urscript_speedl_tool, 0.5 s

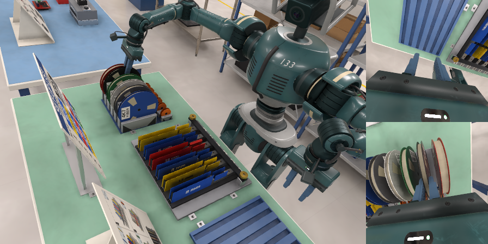R -157 616 996, -21 97 -13, -52 0 85, 11. L 394 564 411, 0 100 -2, -61 1 79, 40. Base. Camera 783, 10 66 75, 99 -14 0

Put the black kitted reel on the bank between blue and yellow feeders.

speedl(in_tool([0.056, -0.019, -0.219, 0.00, 0.00, 0.00]), a=5) # right
rq_move(255) # right
speedl(in_tool([0.000, 0.000, 0.000, 0.00, 0.00, 0.00]), a=5) # left
rq_move(163) # left
set_base([0.000, 0.000, 0.000])
